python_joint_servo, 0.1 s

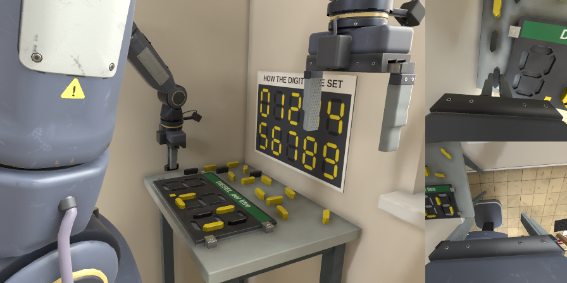R joints -24 14 -5 91 -18 83 22, 422 -169 277, 0 0 -100, 0 -100 0, 110. L joints 15 23 -18 106 -28 39 -7, 391 450 49, 2 16 -99, 6 -99 -16, 13. Torso joints 535. Base. Camera 102 -439 360, 42 87 -25, 90 -44 0
right.servo_j([-0.413, 0.236, -0.094, 1.580, -0.312, 1.447, 0.378])
right.gripper.move(0.110)
left.servo_j([0.265, 0.402, -0.309, 1.850, -0.494, 0.680, -0.125])
left.gripper.move(0.013)
torso.move(0.535)
base.move(0.000, 0.000, 0.000)

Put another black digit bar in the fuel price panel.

left.servo_j([0.285, 0.361, -0.249, 1.918, -0.424, 0.683, -0.204])
left.gripper.move(0.000)
base.move(0.000, 0.000, -0.001)
